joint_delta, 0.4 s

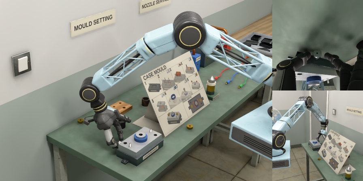R joints -49 56 -6 76 2 73 97, 553 493 31, -26 -32 -91, 62 -78 10, 44, tips 0 -35 176, 30 125 157, 0 33 178, -30 125 157. Torso joints 528. Base. Camera -574 1440 1023, 66 -61 -45, -67 -74 2

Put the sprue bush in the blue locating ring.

R500503500500500497500501t500500500i500500500m500500500r500499500 B500500500
